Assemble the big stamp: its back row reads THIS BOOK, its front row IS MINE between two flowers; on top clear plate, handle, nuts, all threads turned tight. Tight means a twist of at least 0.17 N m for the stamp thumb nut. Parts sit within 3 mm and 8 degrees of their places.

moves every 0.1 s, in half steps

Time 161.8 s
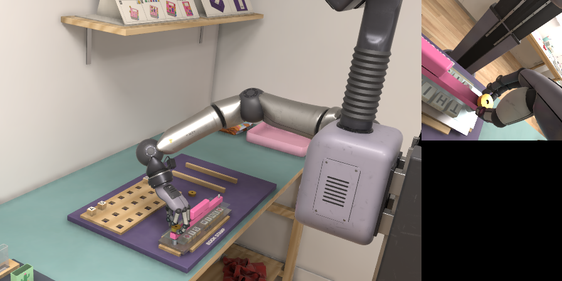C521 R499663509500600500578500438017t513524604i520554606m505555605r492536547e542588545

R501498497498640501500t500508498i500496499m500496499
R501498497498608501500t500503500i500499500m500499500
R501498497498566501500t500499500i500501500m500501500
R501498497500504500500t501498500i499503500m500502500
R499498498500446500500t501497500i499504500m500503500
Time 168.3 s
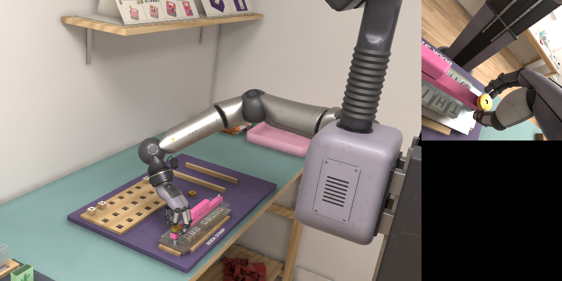C521 R498663509499600500581500441032t513518604i520562606m506561605r492534552e541590544

R501496497502344499500
R501496497502344499500r500500502
R501498497502344499500
R502496499502344499500r500500501
R502498499502346499500
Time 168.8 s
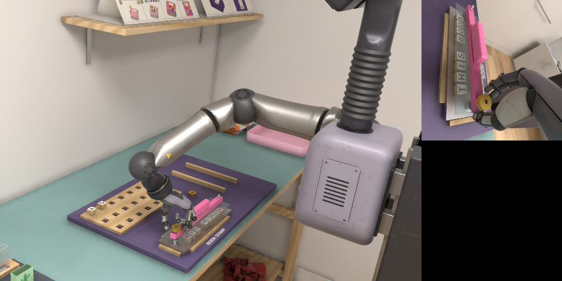C521 R499663509499600499592501540032t513517604i520562606m506562605r492534555e533586532

R500498500502346499500
R501498497502346499500
R501498497502346499500
R501498497500346500500
R502498499500350500500
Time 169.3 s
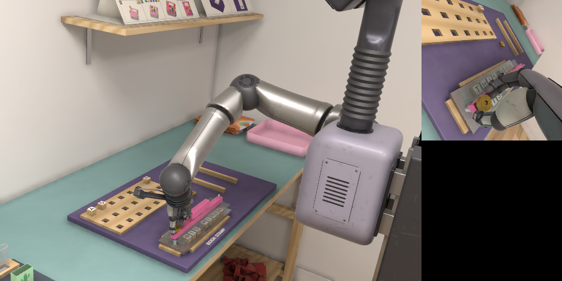C521 R498663509500600500522500598032t513517604i520562606m506562605r492534556e534576532

R504498498500354500500
R503498496500360500500e544454545
R503500496500364500500i500499500m499499500
R503502496500372500500t500505499i500497499m499497499r500500499
R504502498500382500500t500503500i500496500m500496500r500500499
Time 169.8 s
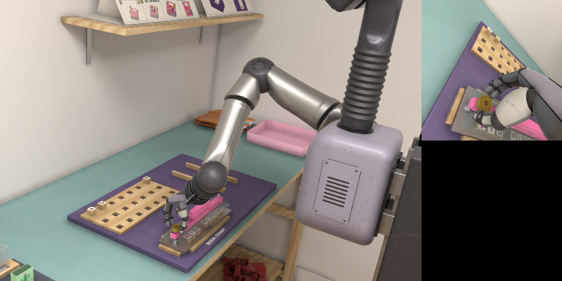C521 R498663509500600500432500574032t513517604i520562606m505561605r492534556e543567541

R504502498500404500500t500510500i500489500m500490500r500500501
R504502498501430502500t500502500i500499500m500499500r500500501
R501500497501460502500i500497500m500498500
Rt499501500i500498500m500498500
R499500498500494500500t500505499i499494499m500495499r500500499
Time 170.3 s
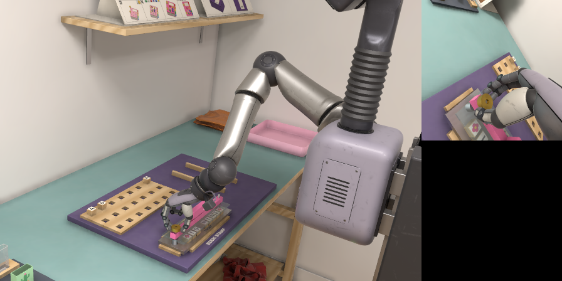C521 R499663509500600500404500527021t513522604i520556606m505556605r492534556e548564546

Rt500510498i499493498m500494498r500500497
Rt500508498i499495498m500496498
Rm500496499
R501498497500506500500i500496499r500500498
R499498498500532500500r500500498
R499498498500564500500r500500498e471518479
